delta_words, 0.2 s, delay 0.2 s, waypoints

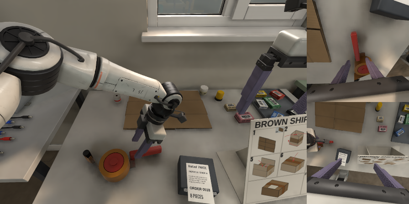R 279 239 238, 0 100 0, 100 0 0, 128. L -62 491 278, -41 91 -9, 23 0 -97, 60. Base. Head 0 43. Camera 575, 0 68 73, 100 0 0

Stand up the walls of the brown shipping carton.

R left 1 away 1 tipaway 0 L down 57 near 1 tipaway 0 B500500500
